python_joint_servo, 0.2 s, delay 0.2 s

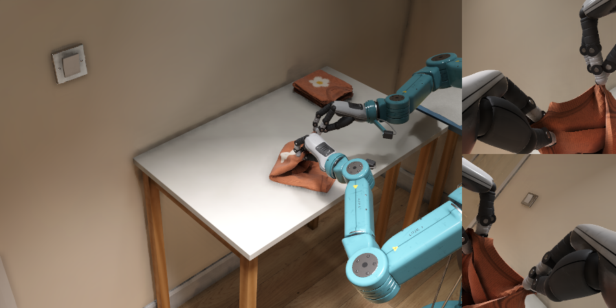R joints 75 44 -82 126 -13 -56 88, 577 -54 117, 61 36 -71, 68 22 70, 0, tips 13 49 123, 21 45 124, 3 53 127. L joints 60 41 -65 122 -9 -49 74, 586 53 107, 59 -38 -71, -69 23 -69, 0, tips 15 -38 125, 22 -51 126, 5 -50 125. Torso joints 180. Base. Camera 182 1312 1097, 35 -71 -60, -90 -44 0
right.servo_j([1.310, 0.766, -1.429, 2.191, -0.221, -0.971, 1.542])
right.gripper.move(0.000)
right.move_thumb(0.013, 0.049, 0.123)
right.move_index(0.021, 0.045, 0.124)
right.move_middle(0.003, 0.053, 0.127)
left.servo_j([1.041, 0.707, -1.127, 2.134, -0.158, -0.850, 1.290])
left.gripper.move(0.000)
left.move_thumb(0.015, -0.038, 0.125)
left.move_index(0.022, -0.051, 0.126)
left.move_middle(0.005, -0.050, 0.125)
torso.move(0.180)
base.move(0.000, 0.000, 0.000)

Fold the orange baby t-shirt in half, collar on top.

right.servo_j([1.305, 0.768, -1.430, 2.195, -0.226, -0.972, 1.543])
right.move_thumb(0.020, 0.082, 0.102)
right.move_index(0.017, 0.023, 0.111)
right.move_middle(0.006, 0.037, 0.117)
left.servo_j([1.032, 0.706, -1.126, 2.135, -0.171, -0.849, 1.292])
left.move_thumb(0.021, -0.080, 0.102)
left.move_index(0.018, -0.022, 0.111)
left.move_middle(0.005, -0.038, 0.118)
